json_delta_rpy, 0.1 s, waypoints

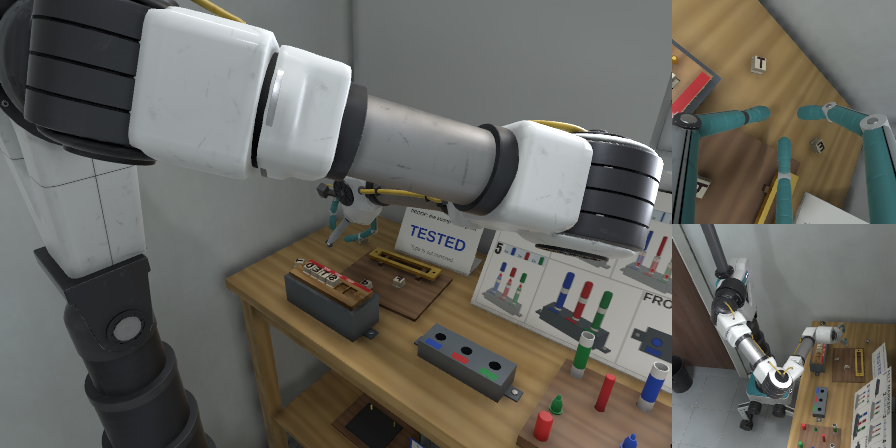R 492 55 97, 18 63 -76, 95 9 30, 34, tips 0 -24 200, 20 12 200, -20 12 200. Camera -90 -539 568, 62 63 -47, 70 -72 -5

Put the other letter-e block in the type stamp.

{"arm": {"position": {"x": 68.2, "y": 25.7, "z": -22.4}, "rotation": {"roll": -3.3, "pitch": -0.1, "yaw": -4.5}, "grip": 0.19, "thumb": {"thumb_x": 0.0, "thumb_y": 0.3, "thumb_z": 0.0}, "index": {"index_x": -0.5, "index_y": -0.6, "index_z": -0.9}, "middle": {"middle_x": -0.7, "middle_y": 0.4, "middle_z": -0.7}}}
